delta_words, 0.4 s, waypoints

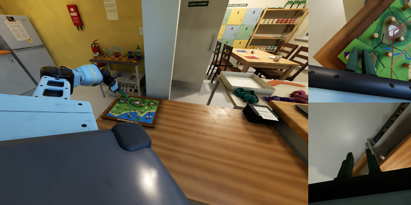R 427 274 -237, 0 100 0, -56 0 83, 30. L -244 455 693, 48 86 16, 32 0 -95, 12. Base. Head 56 38. Camera 515, 0 61 79, 100 0 0

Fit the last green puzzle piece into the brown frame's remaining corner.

L right 1 close 11 B500500500 E500500
